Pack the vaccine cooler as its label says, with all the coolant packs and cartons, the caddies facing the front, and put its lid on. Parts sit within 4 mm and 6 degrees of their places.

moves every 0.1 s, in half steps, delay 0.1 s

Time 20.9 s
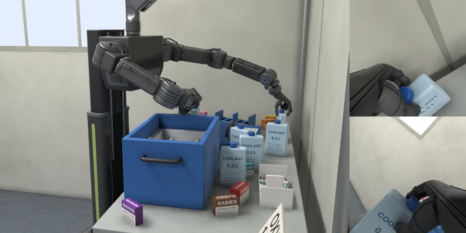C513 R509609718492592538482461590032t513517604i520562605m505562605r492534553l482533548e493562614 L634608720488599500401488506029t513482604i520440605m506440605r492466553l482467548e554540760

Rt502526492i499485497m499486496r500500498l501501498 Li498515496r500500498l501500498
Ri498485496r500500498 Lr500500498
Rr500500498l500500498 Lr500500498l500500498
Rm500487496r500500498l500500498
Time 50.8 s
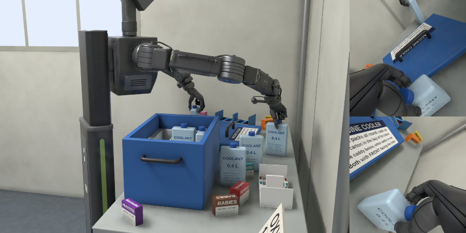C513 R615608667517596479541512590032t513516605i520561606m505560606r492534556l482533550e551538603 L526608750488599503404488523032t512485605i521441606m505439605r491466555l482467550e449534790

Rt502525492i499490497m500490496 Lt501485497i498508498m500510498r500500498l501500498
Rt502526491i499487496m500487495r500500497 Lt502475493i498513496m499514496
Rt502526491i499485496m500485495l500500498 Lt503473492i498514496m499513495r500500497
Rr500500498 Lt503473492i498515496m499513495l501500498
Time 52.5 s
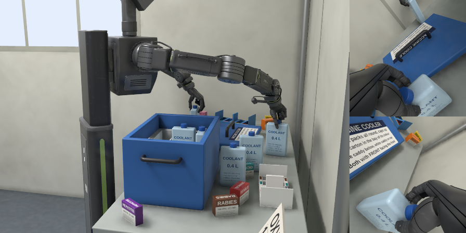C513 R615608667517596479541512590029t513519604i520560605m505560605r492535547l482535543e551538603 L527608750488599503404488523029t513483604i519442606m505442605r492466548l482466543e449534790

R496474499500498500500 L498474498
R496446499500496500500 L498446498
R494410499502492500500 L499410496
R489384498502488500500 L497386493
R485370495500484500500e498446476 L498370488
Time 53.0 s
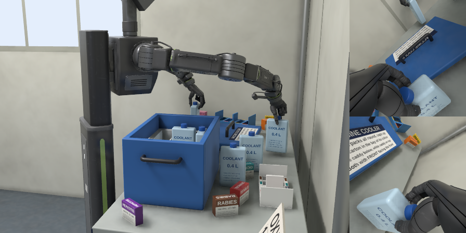C513 R615599667518596480538512592029t514519604i520560605m505560605r492535547l482535543e551533599 L527598750488599503403488523029t513483604i519442606m505442605r492466548l482466543e447529791

R480366493500482500500e494444479 L499368486
R474368491500482500500e491444475 L500368480
R468370490500482500500 L501370475t501474492r500499499l500499499e511446494
R459374485500482500500 L502372467
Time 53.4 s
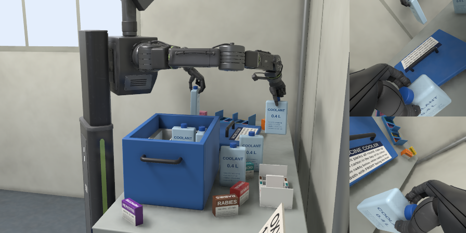C513 R612579666520596482530512595029t514519604i520560605m505560605r492535547l482535543e550525595 L527579748488599503403488523029t513483604i519442606m505442605r492466548l482466543e445524791

R450376483500482502500 L504372458
R437384479500482502500 L507378448500496500500
R427390477500484502500 L509384437500490500500
R416402473500482500500 L510396423500482500500e557432469
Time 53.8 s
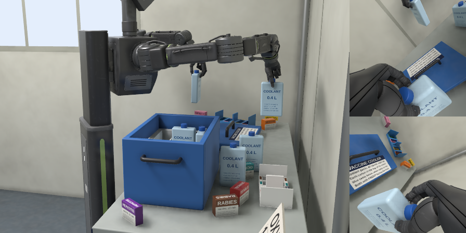C513 R605559664522596484520512597029t514519604i520560605m505560605r492535547l482535543e547518589 L528557742488599503403488523029t512483604i519442606m505442605r492465547l482465542e449514789

R405412469500482500500 L510408411500476498500e559410454
R394428467500482502500 L511426396500472498500e560392438
R386440464500482502500 L514446388500470498500e561386423
R381456461500482502500 L515470383500470498500e565396413
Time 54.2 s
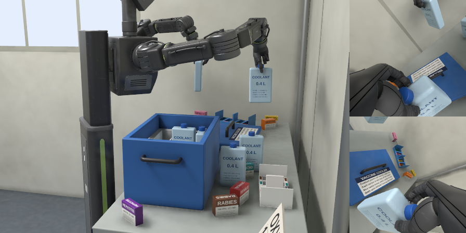C513 R590543659524596487510511599029t514519604i520560605m505560605r492535547l482535543e541514579 L531541727488599501401488510029t512483604i519442606m505442605r492465547l482465542e459500782

R379470462500482502500 L514492390500472498500e567422412
R379488462500484502500 L509516419500480498500e557458434
R384502467500484502500 L505532450m500514494r499499500e542488462
R412520476500486502500 L500528480e524504485
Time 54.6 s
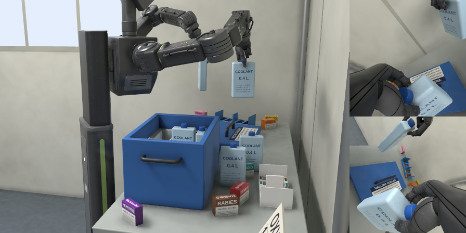C513 R569538651525596490499511599029t514519604i520560605m505560605r492535547l482535543e533514568 L534539708489599500401489494029t512483604i519442606m505442605r492465547l482465542e470485768

R441532489500488502500 Le511506496
R471528495 L496502503
R487514498
hold
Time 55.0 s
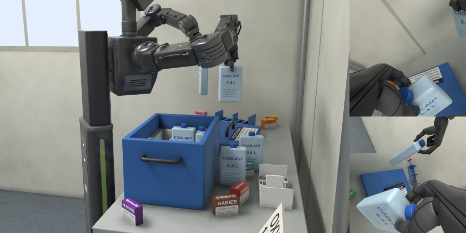C513 R558543648525596492492510599029t514519604i520560605m505560605r492535547l482535543e528518562 L534543705489599499401489492029t511483604i519442606m506442605r491464547l482465542e473485766

hold
hold
hold
hold
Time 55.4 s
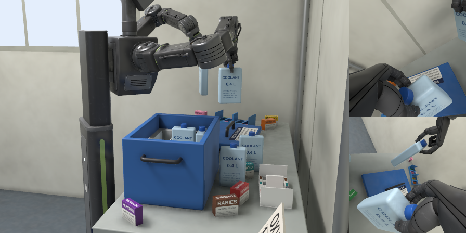C513 R558543648525597492492510599029t514519604i520560605m505560605r492535547l482535543e527518562 L534543705489599499401489492029t511483604i519442606m506442605r491464547l482465542e473485766

hold
R494498503 L494498503t503474493i499514496m499515494
hold
hold
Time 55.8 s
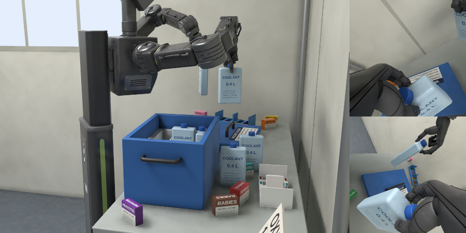C513 R558544648525597492492510599029t514519604i520560605m505560605r492535547l482535543e528518562 L534543705489599499401489492029t512483604i520442606m506442605r491464547l482465542e473486767

hold
Lt504473492
hold
B498499499
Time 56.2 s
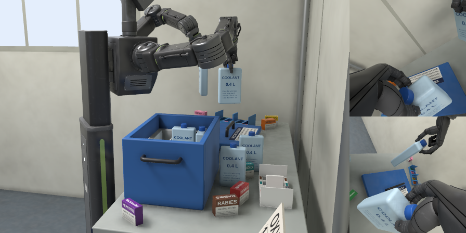C513 R558544648525597492492510599029t514519604i520560605m505560605r492535547l482535543e528518562 L534543705489599499401489492029t512484605i520442606m506442605r491464547l482465542e473486767

B491495494
B481488487
R493494493500500500500 B471482481
B463477475
